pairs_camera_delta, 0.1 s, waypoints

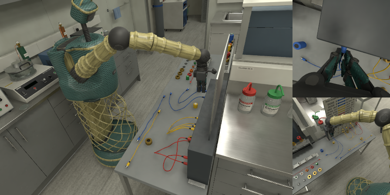R 362 -55 1177, 16 79 58, -42 59 -69, 11. Camera 875, -12 -79 -60

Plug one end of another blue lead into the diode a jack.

position x=+0 y=-1 z=-1 rotation rx=+0.0 ry=-0.2 rz=+0.0 grip=+11
